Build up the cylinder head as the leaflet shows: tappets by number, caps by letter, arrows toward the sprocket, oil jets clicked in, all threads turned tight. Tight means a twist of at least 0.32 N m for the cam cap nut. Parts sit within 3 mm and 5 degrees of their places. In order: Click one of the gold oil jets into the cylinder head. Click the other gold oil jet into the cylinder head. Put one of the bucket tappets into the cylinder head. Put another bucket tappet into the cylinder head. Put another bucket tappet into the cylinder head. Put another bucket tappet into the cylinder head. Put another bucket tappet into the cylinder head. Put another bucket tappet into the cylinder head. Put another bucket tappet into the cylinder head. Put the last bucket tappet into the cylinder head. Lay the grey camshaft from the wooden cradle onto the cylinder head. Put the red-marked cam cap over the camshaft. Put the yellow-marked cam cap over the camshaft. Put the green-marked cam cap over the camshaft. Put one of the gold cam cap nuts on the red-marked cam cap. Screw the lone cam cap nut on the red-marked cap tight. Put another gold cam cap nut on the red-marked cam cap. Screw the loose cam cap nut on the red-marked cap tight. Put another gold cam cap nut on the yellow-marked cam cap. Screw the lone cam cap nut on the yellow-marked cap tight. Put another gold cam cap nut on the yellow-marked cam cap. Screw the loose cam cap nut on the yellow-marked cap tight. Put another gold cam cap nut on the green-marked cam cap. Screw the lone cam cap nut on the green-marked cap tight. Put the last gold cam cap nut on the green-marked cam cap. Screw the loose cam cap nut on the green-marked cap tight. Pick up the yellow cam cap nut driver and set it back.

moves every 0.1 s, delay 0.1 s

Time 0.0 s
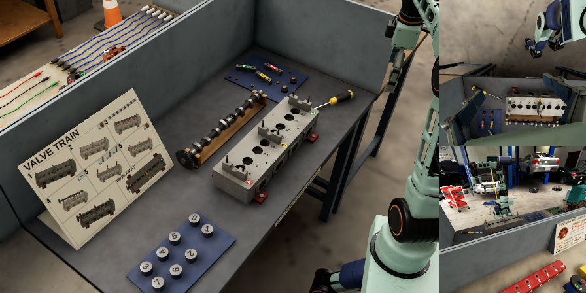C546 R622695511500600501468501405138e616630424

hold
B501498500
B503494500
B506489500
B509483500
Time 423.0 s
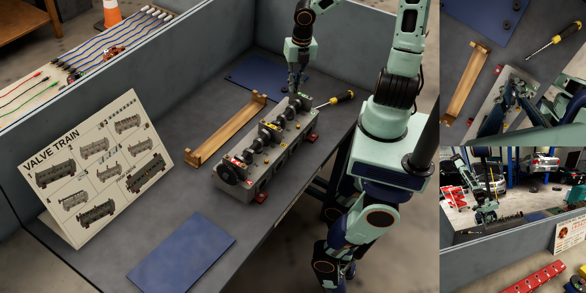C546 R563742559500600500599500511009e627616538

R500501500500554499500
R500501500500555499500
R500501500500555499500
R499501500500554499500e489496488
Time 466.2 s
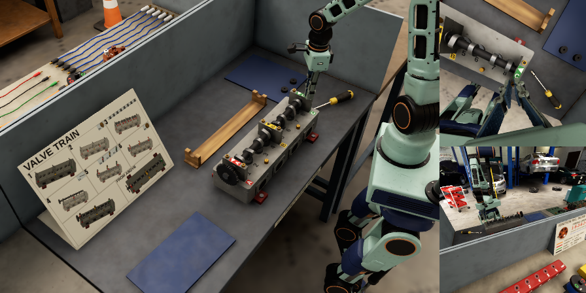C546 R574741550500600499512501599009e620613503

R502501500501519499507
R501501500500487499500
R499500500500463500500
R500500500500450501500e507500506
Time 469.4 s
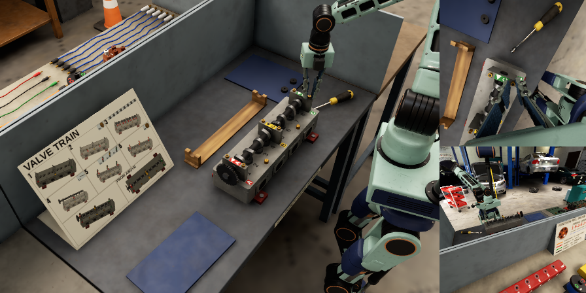C546 R575742550500600500600500503012e652633534

hold
hold
hold
hold
hold
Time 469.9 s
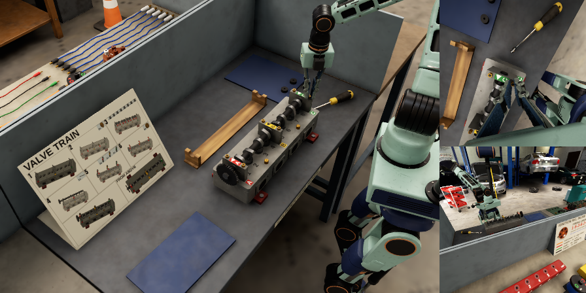C546 R575742550500600500600500503009e652633534

R500500500500524500500
R500500499500547500500e486482484
R499500499500555499500
R499500499500554499500
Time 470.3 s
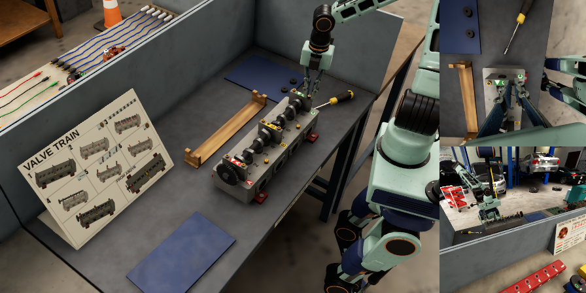C546 R575742550500600500586500449009e648627529

R499500499500554499500e480483481
R499500500500554499500
R499500500500554499500
R499500500500556499500e482488484
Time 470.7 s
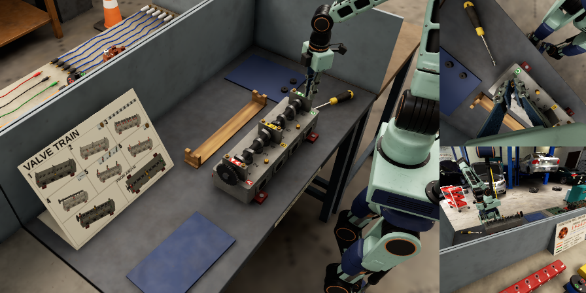C546 R575742550500600500520500402009e639620520

R499500500500555499500
R499500500500555499500
R499500500501554499500e485493487
R499500501501554499500
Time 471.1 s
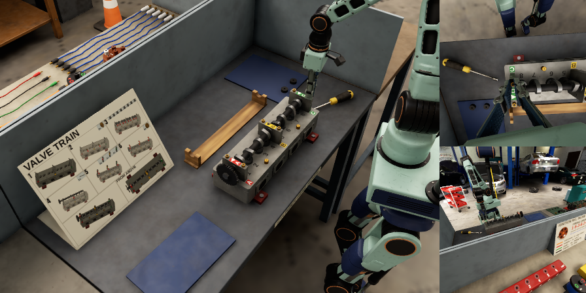C546 R575742550500600500440500420009e632616514

R499500501500555500500
R499501501500555500500
R500501501501555499500e490497492
R500501501501554499500
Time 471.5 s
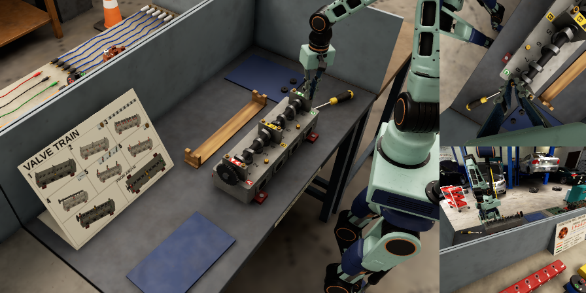C546 R575742550500600500401500490009e627614509

R500501501500556499500
R500501501500555499500
R500501501500554499500
R501501501501555499500e494499495
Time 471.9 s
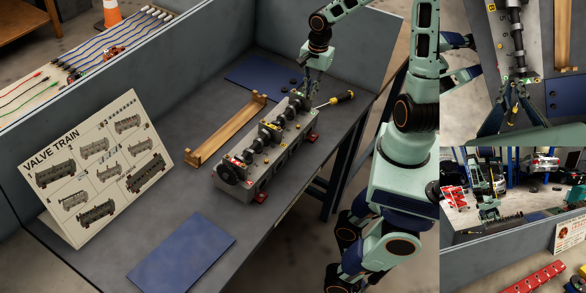C546 R575742550500600499426500567009e623613506

R501501501501555499500
R501501501500555499500
R501501501500554499500
R501500500500550499500
